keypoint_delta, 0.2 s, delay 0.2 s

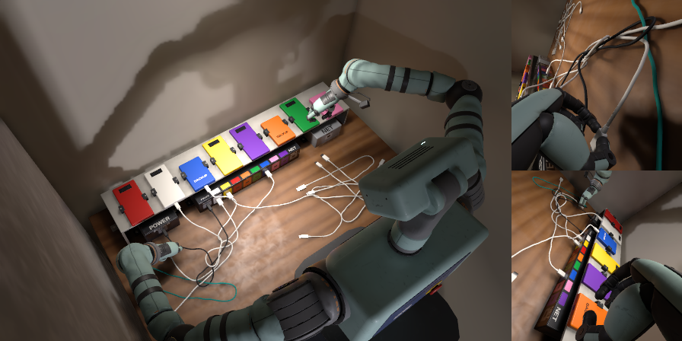R 225 1030 859, -3 100 9, -94 0 -33, 10, tips 15 24 90, 14 55 91, 5 37 63. L -238 1251 491, -15 95 26, -87 0 -50, 3, tips 15 -28 90, 16 -48 92, 6 -38 52. Base. Camera 2074, 2 84 54, 100 -2 0

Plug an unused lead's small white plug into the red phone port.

R500500500496500498504500501t500500500i500501500m500500501 L486442524501500501492500498t501494498i501506497m500500500 B500500500
